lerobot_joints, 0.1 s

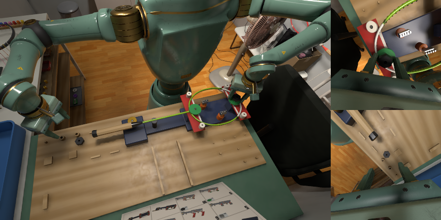R joints 116 112 -97 111 -135 122 -101, 282 -576 191, 0 1 -100, 84 -54 -1, 68. L joints 117 38 -119 129 112 -79 70, 377 146 128, -1 -1 -100, -64 -76 1, 46. Torso joints 268. Base. Camera 631 -325 733, -45 21 -87, 37 93 3
{"right_j1.pos": 115.9, "right_j2.pos": 112.3, "right_j3.pos": -97.4, "right_j4.pos": 110.5, "right_j5.pos": -134.6, "right_j6.pos": 122.3, "right_j7.pos": -101.2, "right_grip.pos": 62, "left_j1.pos": 117.4, "left_j2.pos": 37.7, "left_j3.pos": -119.3, "left_j4.pos": 129.0, "left_j5.pos": 111.8, "left_j6.pos": -78.9, "left_j7.pos": 70.2, "left_grip.pos": 42, "t1.pos": 268.0, "forward.pos": 0.0, "left.pos": 0.0, "turn_left.pos": 0.0}

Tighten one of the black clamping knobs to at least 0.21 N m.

{"right_j1.pos": 115.9, "right_j2.pos": 112.3, "right_j3.pos": -97.4, "right_j4.pos": 110.5, "right_j5.pos": -134.6, "right_j6.pos": 122.3, "right_j7.pos": -101.2, "right_grip.pos": 62, "left_j1.pos": 120.5, "left_j2.pos": 36.2, "left_j3.pos": -122.8, "left_j4.pos": 129.0, "left_j5.pos": 111.8, "left_j6.pos": -75.1, "left_j7.pos": 98.2, "left_grip.pos": 42, "t1.pos": 268.0, "forward.pos": 0.0, "left.pos": -0.1, "turn_left.pos": 0.0}
